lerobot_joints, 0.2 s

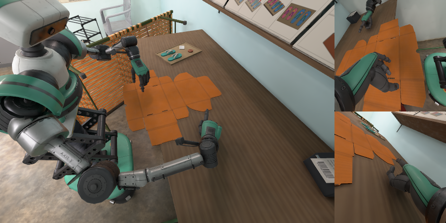R joints 60 44 -36 63 110 -62 -67, 661 -258 789, 19 37 -91, 49 77 41, 0, tips 39 83 86, 27 144 97, 6 40 64, -9 38 58, -21 38 54. L joints 48 47 -31 127 78 -87 0, 406 101 848, -20 1 -98, -47 88 10, 54, tips 15 -6 125, 21 -98 126, 4 -52 125, -13 -62 122, -29 -62 110. Torso joints 156. Base. Camera 428 -594 1369, 12 65 -75, 97 -24 -4
{"right_j1.pos": 60.0, "right_j2.pos": 44.0, "right_j3.pos": -35.6, "right_j4.pos": 62.8, "right_j5.pos": 109.7, "right_j6.pos": -62.2, "right_j7.pos": -67.5, "right_grip.pos": 0, "right_thumb_x.pos": 39.1, "right_thumb_y.pos": 83.3, "right_thumb_z.pos": 85.9, "right_index_x.pos": 26.8, "right_index_y.pos": 143.8, "right_index_z.pos": 96.6, "right_middle_x.pos": 5.6, "right_middle_y.pos": 40.2, "right_middle_z.pos": 64.2, "right_ring_x.pos": -9.5, "right_ring_y.pos": 38.2, "right_ring_z.pos": 58.3, "right_little_x.pos": -21.1, "right_little_y.pos": 38.0, "right_little_z.pos": 54.3, "left_j1.pos": 47.8, "left_j2.pos": 47.4, "left_j3.pos": -31.2, "left_j4.pos": 127.4, "left_j5.pos": 77.9, "left_j6.pos": -87.2, "left_j7.pos": -0.4, "left_grip.pos": 56, "left_thumb_x.pos": 15.2, "left_thumb_y.pos": -6.2, "left_thumb_z.pos": 124.6, "left_index_x.pos": 20.7, "left_index_y.pos": -97.6, "left_index_z.pos": 126.2, "left_middle_x.pos": 4.2, "left_middle_y.pos": -52.2, "left_middle_z.pos": 124.9, "left_ring_x.pos": -12.7, "left_ring_y.pos": -61.6, "left_ring_z.pos": 122.0, "left_little_x.pos": -28.6, "left_little_y.pos": -61.6, "left_little_z.pos": 109.7, "t1.pos": 155.9, "forward.pos": 0.0, "left.pos": 0.0, "turn_left.pos": 0.0}

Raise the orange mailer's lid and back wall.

{"right_j1.pos": 62.8, "right_j2.pos": 38.7, "right_j3.pos": -33.5, "right_j4.pos": 51.5, "right_j5.pos": 112.6, "right_j6.pos": -66.9, "right_j7.pos": -79.7, "right_grip.pos": 0, "right_thumb_x.pos": 39.7, "right_thumb_y.pos": 82.8, "right_thumb_z.pos": 85.4, "right_index_x.pos": 26.8, "right_index_y.pos": 143.8, "right_index_z.pos": 96.6, "right_middle_x.pos": 5.6, "right_middle_y.pos": 40.2, "right_middle_z.pos": 64.3, "right_ring_x.pos": -9.6, "right_ring_y.pos": 38.2, "right_ring_z.pos": 58.3, "right_little_x.pos": -20.7, "right_little_y.pos": 37.6, "right_little_z.pos": 55.0, "left_j1.pos": 47.4, "left_j2.pos": 42.3, "left_j3.pos": -34.7, "left_j4.pos": 127.1, "left_j5.pos": 80.0, "left_j6.pos": -84.9, "left_j7.pos": -9.7, "left_grip.pos": 48, "left_thumb_x.pos": 15.2, "left_thumb_y.pos": -13.5, "left_thumb_z.pos": 124.5, "left_index_x.pos": 20.7, "left_index_y.pos": -95.6, "left_index_z.pos": 125.1, "left_middle_x.pos": 4.2, "left_middle_y.pos": -50.2, "left_middle_z.pos": 125.1, "left_ring_x.pos": -12.6, "left_ring_y.pos": -55.1, "left_ring_z.pos": 121.9, "left_little_x.pos": -27.4, "left_little_y.pos": -55.6, "left_little_z.pos": 109.6, "t1.pos": 156.0, "forward.pos": -0.2, "left.pos": 0.0, "turn_left.pos": 0.0}
